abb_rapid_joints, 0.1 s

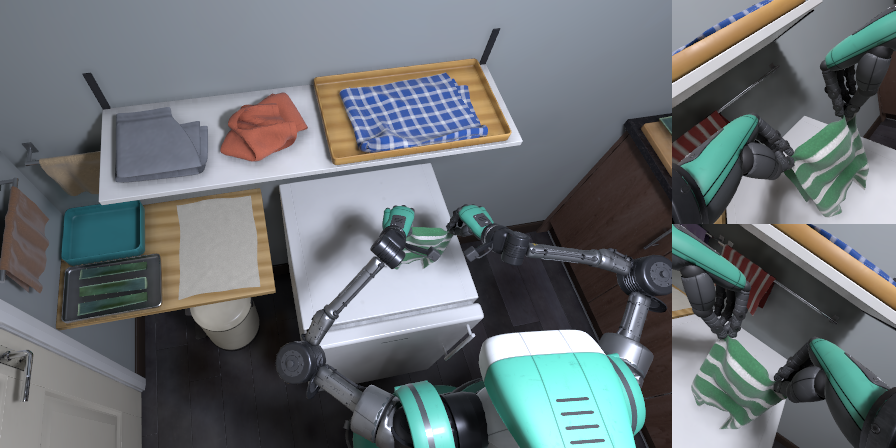R joints 110 46 -87 120 55 -69 76, 527 -37 247, 27 19 -94, 95 14 30, 0, tips 15 38 126, 21 50 125, 4 48 126, -13 47 121, -28 49 110. L joints 74 48 -46 115 62 -69 35, 547 89 250, 21 -26 -94, -87 39 -30, 0, tips 16 -39 125, 21 -53 126, 4 -52 125, -12 -47 121, -28 -49 109. Torso joints 236. Base. Camera 19 432 1360, 45 -13 -88, -19 -98 4
T_ROB_R: MoveAbsJ [110.0,45.7,-86.7,119.9,55.0,-68.9,75.7], vmax, fine, tool0;
T_ROB_R: g_MoveTo 0.0;
T_ROB_R: Set_thumb [15.0,38.0,125.6];
T_ROB_R: Set_index [21.0,50.0,125.5];
T_ROB_R: Set_middle [4.1,48.4,126.4];
T_ROB_R: Set_ring [-12.9,47.3,121.2];
T_ROB_R: Set_little [-27.9,49.2,109.5];
T_ROB_L: MoveAbsJ [73.9,48.1,-46.1,114.6,62.2,-69.4,35.1], vmax, fine, tool0;
T_ROB_L: g_MoveTo 0.0;
T_ROB_L: Set_thumb [15.5,-38.7,125.1];
T_ROB_L: Set_index [21.1,-53.0,126.3];
T_ROB_L: Set_middle [3.7,-51.8,125.1];
T_ROB_L: Set_ring [-12.3,-47.0,121.5];
T_ROB_L: Set_little [-27.9,-49.0,109.5];
Set_torso [235.9];
Set_base [0.0,0.0,0.0];

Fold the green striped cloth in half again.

T_ROB_R: MoveAbsJ [112.5,46.7,-85.4,120.2,55.9,-69.0,73.9], vmax, fine, tool0;
T_ROB_R: g_MoveTo 0.3;
T_ROB_R: Set_thumb [16.0,53.4,120.7];
T_ROB_R: Set_index [20.5,45.3,123.6];
T_ROB_R: Set_middle [4.5,43.3,123.9];
T_ROB_R: Set_ring [-12.8,47.1,121.1];
T_ROB_R: Set_little [-27.8,49.2,109.5];
T_ROB_L: MoveAbsJ [76.5,47.1,-45.3,115.8,60.2,-71.3,37.8], vmax, fine, tool0;
T_ROB_L: Set_thumb [16.2,-52.3,120.5];
T_ROB_L: Set_index [20.3,-44.0,122.9];
T_ROB_L: Set_middle [4.4,-49.6,124.3];
T_ROB_L: Set_ring [-12.2,-46.9,121.5];
T_ROB_L: Set_little [-27.7,-49.7,109.4];
Set_base [-0.1,-0.1,0.0];
